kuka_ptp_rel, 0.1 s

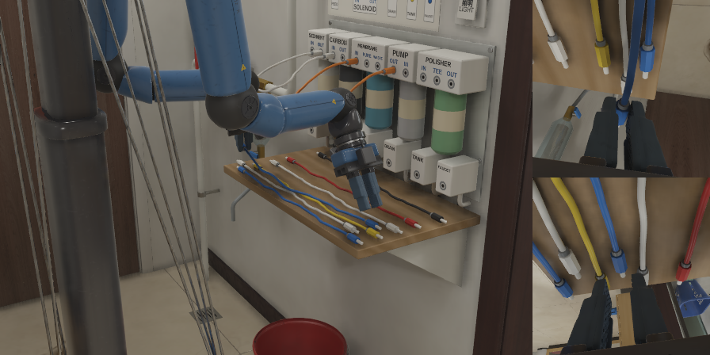R joints -16 2 83 -29 -93 104, 438 -228 54, 2 -50 -87, 100 4 0, 22. L joints -19 -14 102 -33 -85 100, 382 238 74, 23 49 -84, -96 23 -13, 13. Torso joints 805. Base. Camera -398 -1253 590, 46 82 -34, 87 -50 -2

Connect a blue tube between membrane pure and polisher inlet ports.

R: PTP_REL {A1 0.01, A2 0.25, A3 -1.45, A4 0.02, A5 1.05, A6 0.57}
L: GRIP(0.0)
